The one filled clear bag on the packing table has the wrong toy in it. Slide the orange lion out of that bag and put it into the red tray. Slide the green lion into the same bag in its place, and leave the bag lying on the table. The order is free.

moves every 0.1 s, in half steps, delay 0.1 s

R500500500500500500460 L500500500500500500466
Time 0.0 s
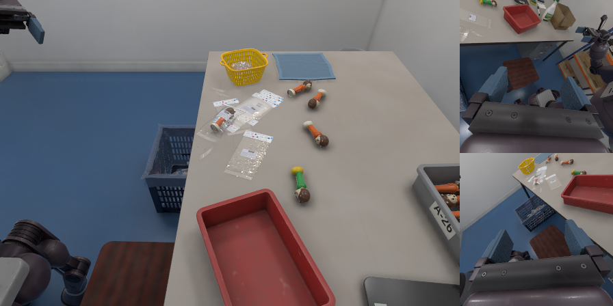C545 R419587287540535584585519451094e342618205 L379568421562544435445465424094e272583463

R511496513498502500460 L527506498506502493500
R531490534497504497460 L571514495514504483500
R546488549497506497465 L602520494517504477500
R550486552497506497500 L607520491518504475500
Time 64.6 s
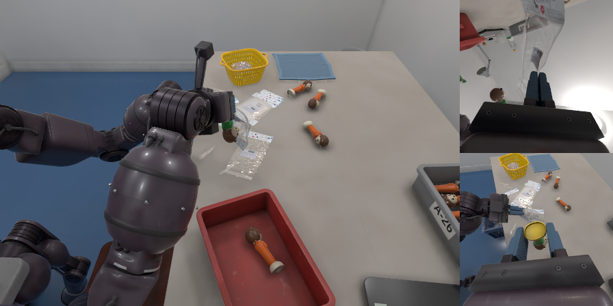C545 R500587378535548581594478472036e452616279 L502622412594516469535456583002e398674439

R519466506529520517500
R519466506529518517500
R519470506529518517500e493512523
R517474508527520516500
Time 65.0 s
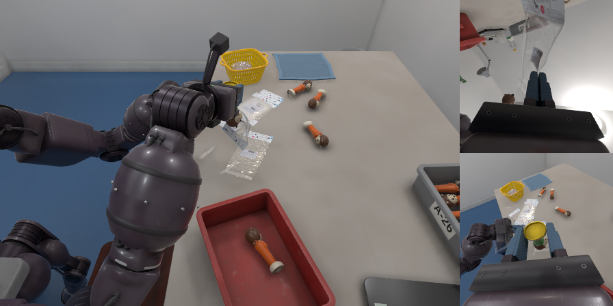C545 R504580379542534584590498456036e451618282 L502622412594516469535456583002e398674439

R512486509527520516500
R510500508529520517500
R508512510529520517500
R502514511527518514500
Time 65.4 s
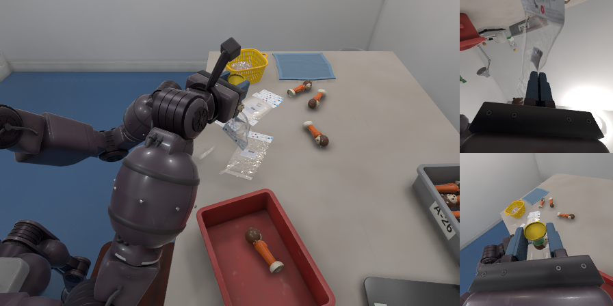C545 R507578381551522583581520445036e449622286 L503622412594516469535457583002e397674439

R499510506517512508500
hold
hold
hold
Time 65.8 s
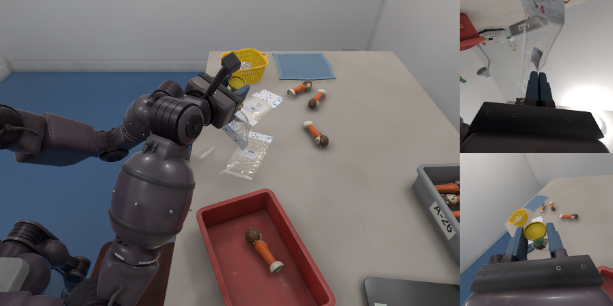C545 R507579382556517581576530442036e447628289 L502622412594516469535457583002e397674439

R510510508
R519518517
R515522516
R505520507
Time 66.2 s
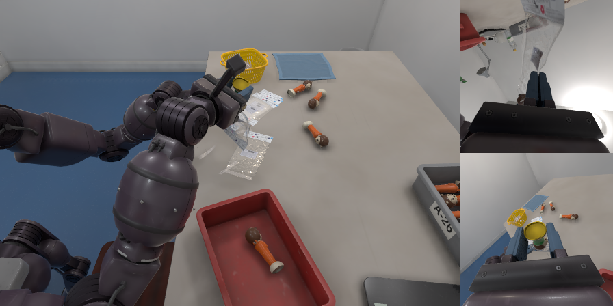C545 R509582384555517582576530442036e447628290 L502622412594516469535457583002e397674439

R495520497
R487518493
R487520493
R490520498
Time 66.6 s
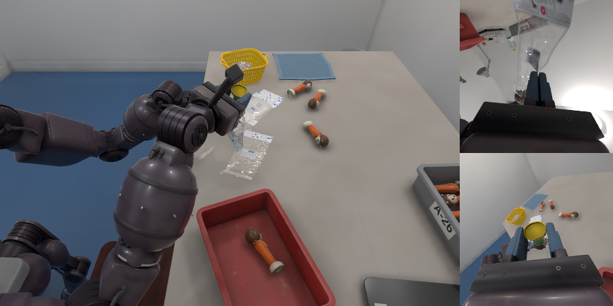C545 R508586384556517581576530442036e446631290 L502622412594516469535457583002e397674439

R495522505
R498522510
R501524513
R505524513
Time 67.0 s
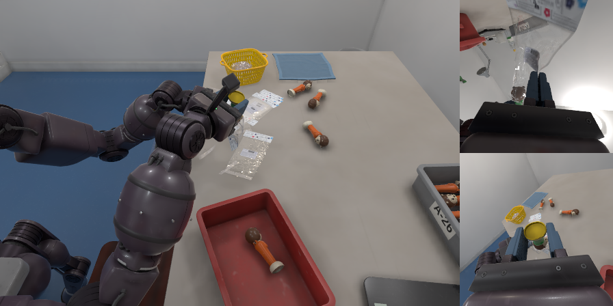C545 R507591385556517581576530442036e444635289 L502622412594516469535456583002e397674439

R507522514
R505518513
R504512509
hold
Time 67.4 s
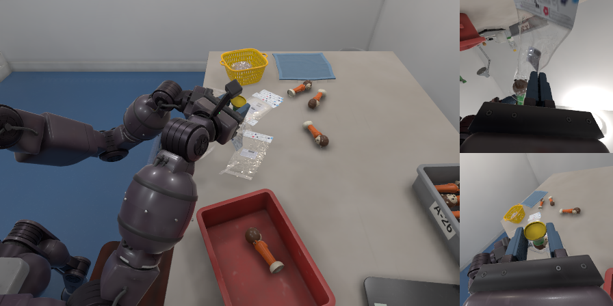C545 R508595388555517582576530442036e443636291 L502622412594516469535456583002e397674439

hold
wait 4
R500512508
R501526515
R502532519
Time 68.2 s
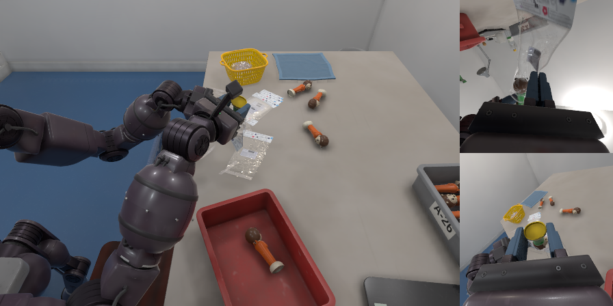C545 R508596389555517582576530442036e443637292 L502621412594516469535456583002e397674439

R502530517
R500530516
R500528516
R500518510
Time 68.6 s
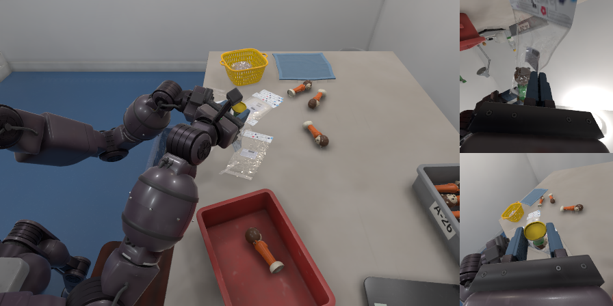C545 R508603392555517582576530442036e441639294 L502622412594516469535456583002e397674439

R499506504
hold
hold
hold
R500500500500500500516
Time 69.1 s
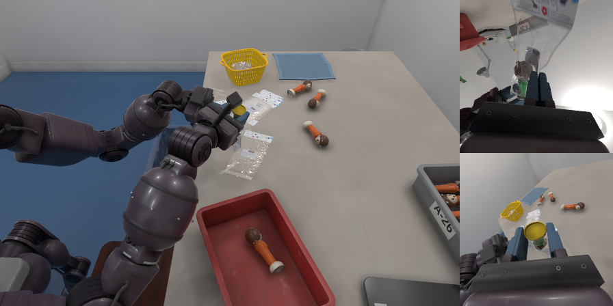C545 R508605394555517582576530442036e441640295 L502622412594516469535456583002e397674439

hold
hold
hold
hold
hold
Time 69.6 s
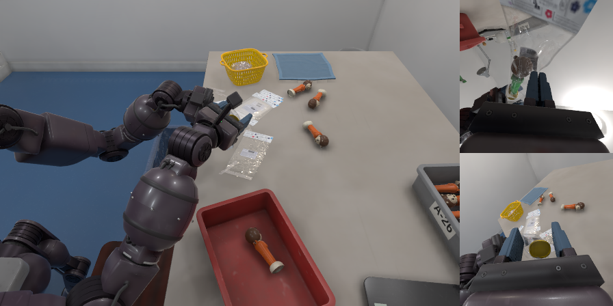C545 R508605394555517582576530442052e441640295 L502622412594516469535456583002e397674439

hold
R500482490500500500493
R500466484497500503500
R501470486488496510500
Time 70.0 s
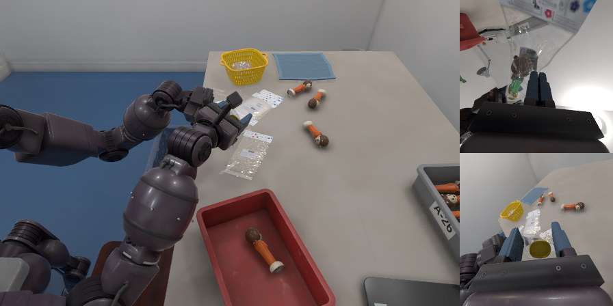C545 R508604393555517582576530442052e441640294 L502622412594516469535457583002e397674439

R501488496478490517493
R500498498472488522500e529428490
R500500500470488522493e530414484
R500498498470490522500e525412491
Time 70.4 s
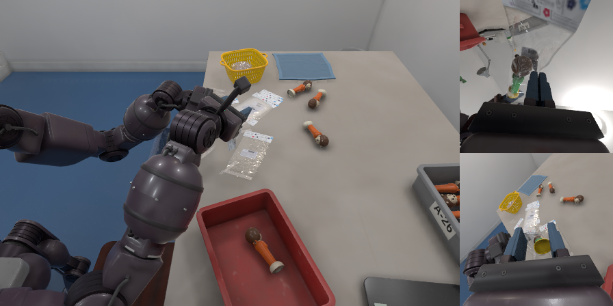C545 R508600392548534581576530442040e446629293 L502622412594516469535457583002e397674439

R500498498473490521493
R500498498482492514500
R498500500493496505493
R498502500500500500500
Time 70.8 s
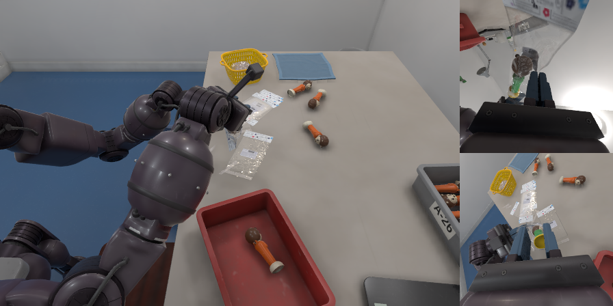C545 R508600391536555576576530442026e449614293 L502622412594516469535456583002e397674439

R500500500500502500493
hold
R500498500500500500496
hold
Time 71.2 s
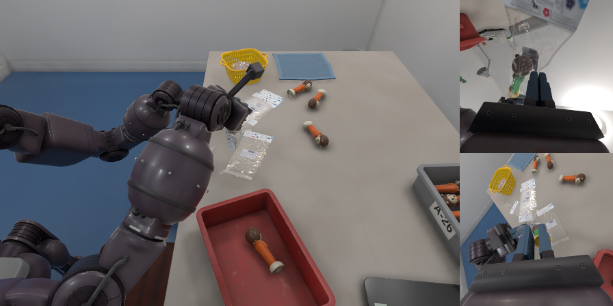C545 R508600391536555575576530442012e449614293 L502622412594516469535457583002e397674439

R500502500500500500497
R500510500
R502520500e501506488
R502526500e503502486
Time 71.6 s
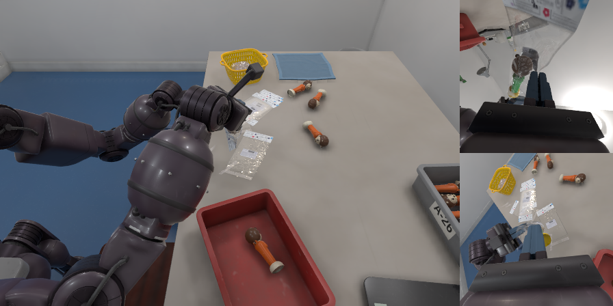C545 R508601391536555575576530442000e449614293 L502621412594516469535456583002e397674439

R501522504e502502490
R496514509e500502500
R497514514e499502506
R494510517e498498508
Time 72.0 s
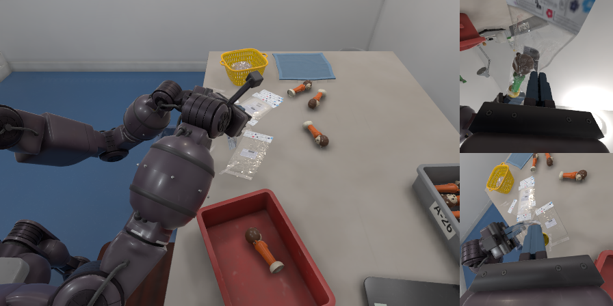C545 R508605392536555575576530442000e449615291 L502622412594516469535456583002e397674439

R494510517e499494506
R496512516e499494504
R499514514e499496504
R501504504e500494498
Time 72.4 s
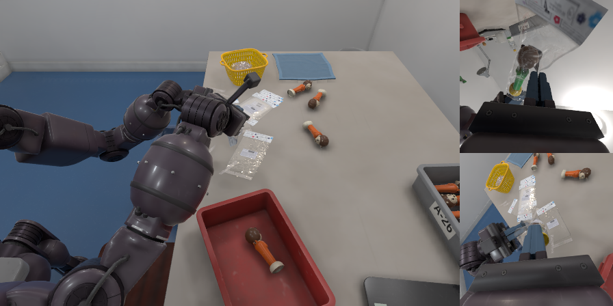C545 R507607396536555575576530442000e449614293 L502621412594516469535456583002e398674439

R502484492
R501462478
R502456474
R502470480
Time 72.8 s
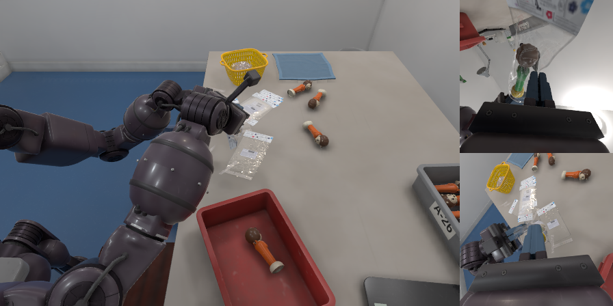C545 R507605395536555575576530442000e450612291 L502621412594516469535456583002e398674439

R501488494
hold
hold
hold
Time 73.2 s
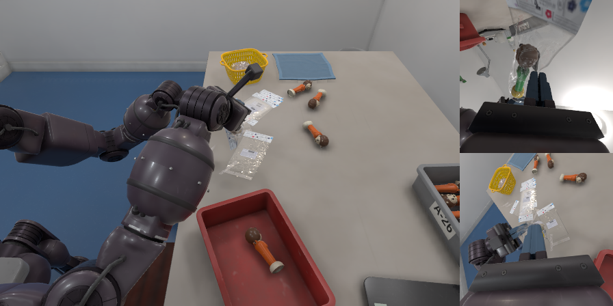C545 R508601392536555575576530442000e450610290 L502622412594516469535457583002e397674439

hold
hold
R495514513
R491526523
R492532525
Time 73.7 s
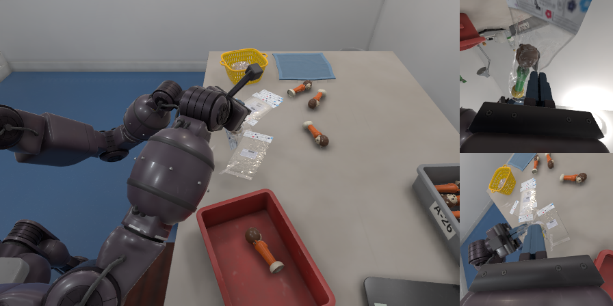C545 R507602393536555575576530442000e450610290 L502621412594516469535456583002e397674439

R498526518
R501524515
R501522513e497502503
R501522513e500496502
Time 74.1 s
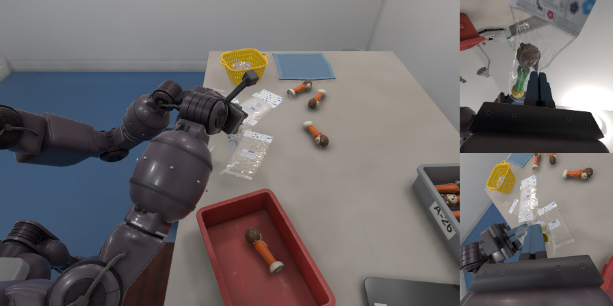C545 R507608398536555575576530442000e449613293 L502622412594516469535456583002e398674439

R502518511e500494502
R502516511
R501510506
R500502500
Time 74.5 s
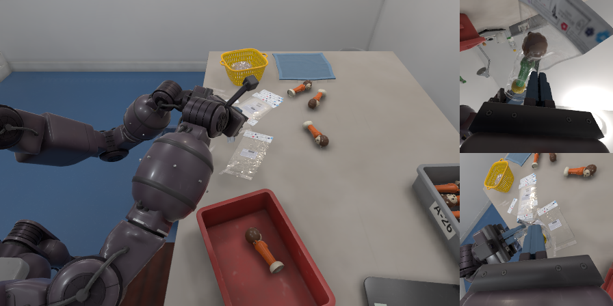C545 R507612400536555575576530442000e449612294 L502622412594516469535456583002e397674439

R499488494
R500470484
R499456475
R500452471
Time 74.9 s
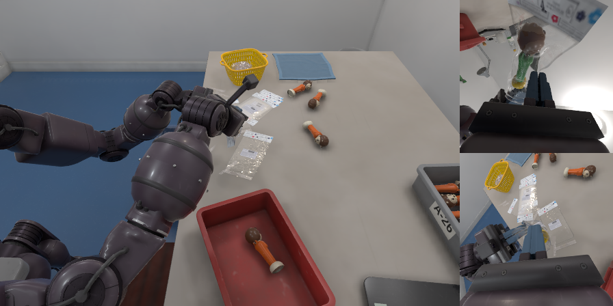C545 R507609399536555575576530442000e449611293 L502622412594516469535456583002e397674439

R500458473
R499474485
hold
R500500500
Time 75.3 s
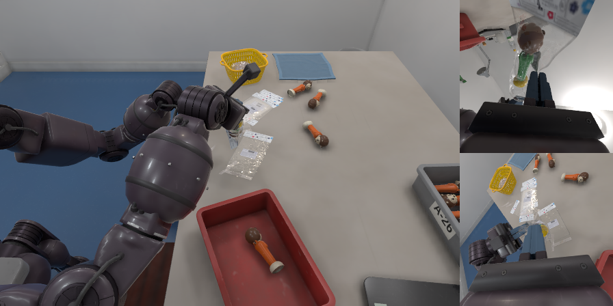C545 R507601393536555575576530442000e451607289 L502622412594516469535456583002e397674439

hold
hold
R484492472497506493540 L497500514515508499500
R470486444492510488540 L496500528528516496500
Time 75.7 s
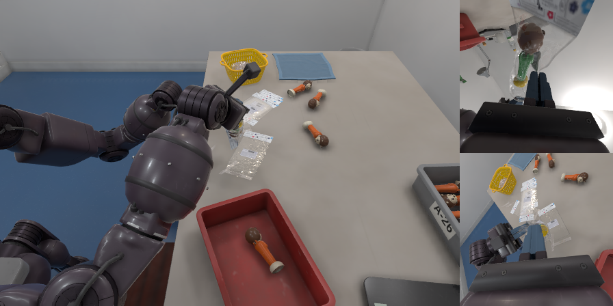C545 R506601393536555575576529441000e451607289 L502622412593516468536456582002e397674439

R463482428491512486540 L493498533532520495500
R462484432490512488540 L494502536533520497500
R464486430490512488540 L496504536533520497500
R464484430490512488540 L494502534533520497500
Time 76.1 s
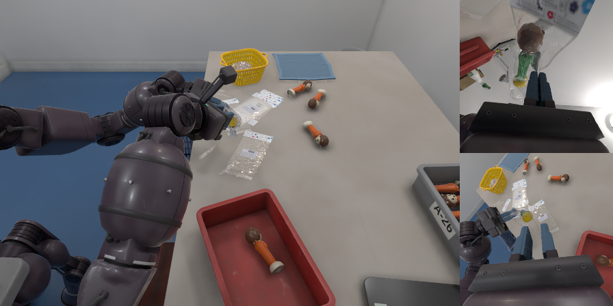C545 R499597378549555567572518433026e453608274 L501622420588523459545437563002e393665451

R463482430490512488540 L493504533533520497500
R463482430490512488540 L494506536533520497500
R464484430490512488532 L496510536534520495500
R467486435490510488500 L494514538534520495500
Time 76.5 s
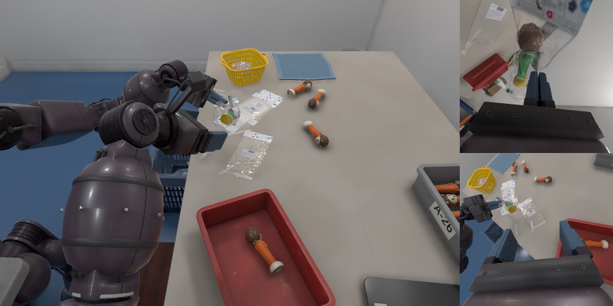C545 R491593363560554559567506426084e453606260 L500623427582532453551423538002e390656459

R478492460494506492500 L493520539533520497500
L495526540533518497500
R500500500 L495530542533518497500
L495534542533520497500
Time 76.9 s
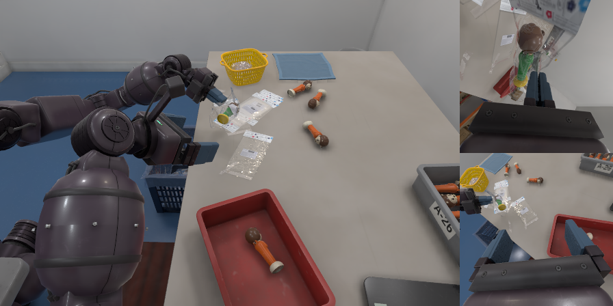C545 R487592356565553555564500423094e452605253 L498628436576542450553416510002e388651464

L492536543534520495500
L494538544534520495500
R500502500 L493540541533520497500
L491542539531518497500
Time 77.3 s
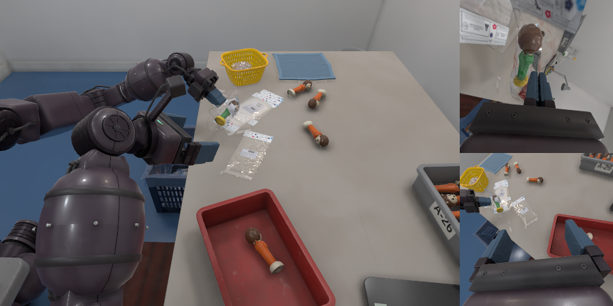C545 R487591356565553555564500423094e452605253 L497636445570552451550416481002e386648466

L489544530519510498500
L487546522506504499500e483522494
L484546517
L482542516
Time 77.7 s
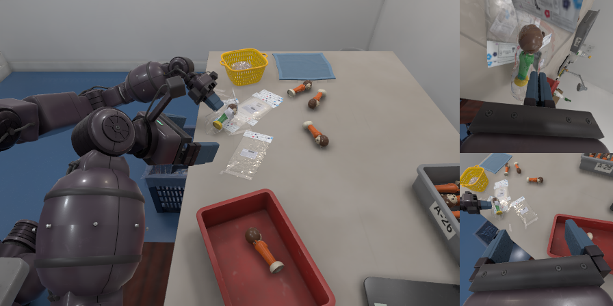C545 R487592356565553555564500423094e452605253 L494645451567557452547418467002e383648467

L480538516
L480534514
L485534511
L490528508502500500500
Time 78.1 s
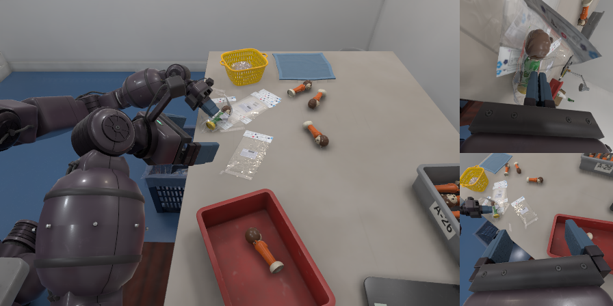C545 R487592356565553555564500423094e452605253 L490653455567557452547418468002e378653466

L493522503
L498518500
hold
hold
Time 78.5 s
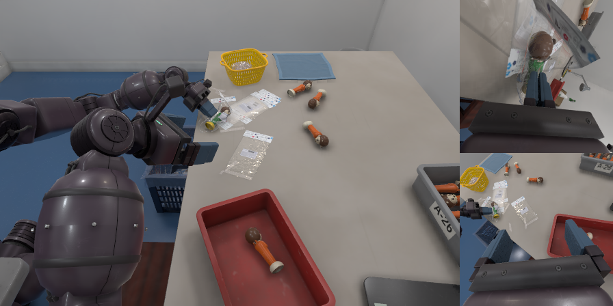C545 R487591356565553555564500423094e452605253 L488655455568556453545417467002e375654465

hold
hold
R503500503
hold
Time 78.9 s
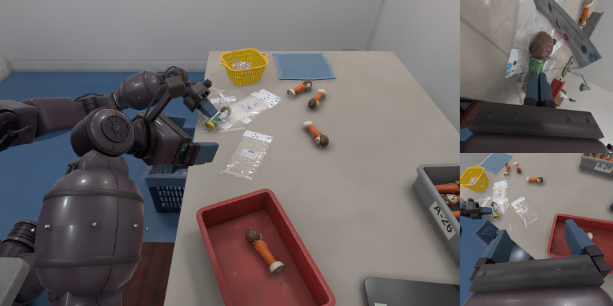C545 R487591356565553555564500423094e452605253 L488655455568556453545417467002e375654465

hold
L502514498
hold
hold
L508490494499500506500
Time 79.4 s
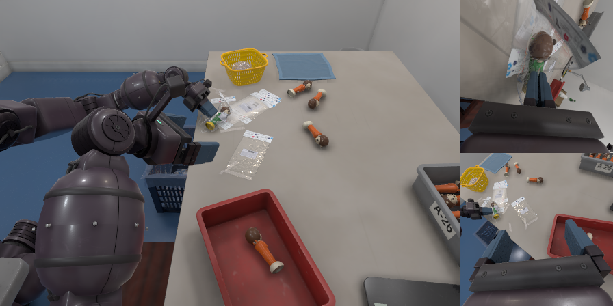C545 R487591356565553555564500423094e452605253 L488655456568556453545417467002e375654465

L515464489498500508500
L519446488e533470509
L519438488502500502500
L524450483500500502500
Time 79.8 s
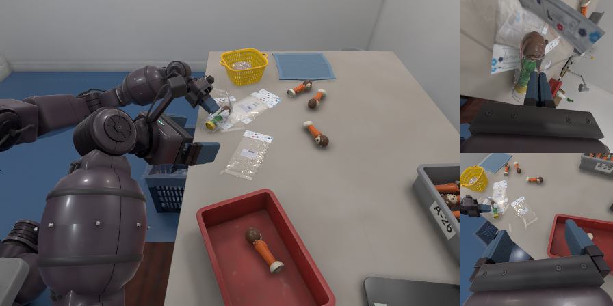C545 R487592356565553555564500423094e453605253 L491648454566558452548419468002e379650467

L532462478
L539474472
L544482467
L549488466
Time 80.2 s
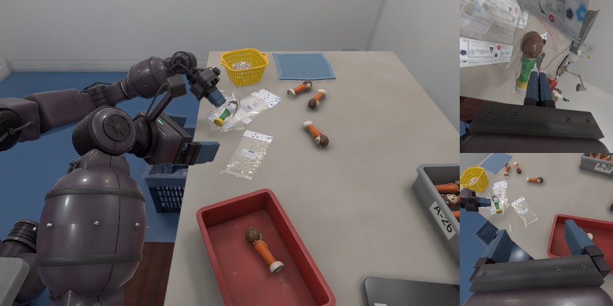C545 R487591356565553555564500423094e452605253 L498639449565559452549419468002e387644467

L546490467
L529494480
hold
L500500500
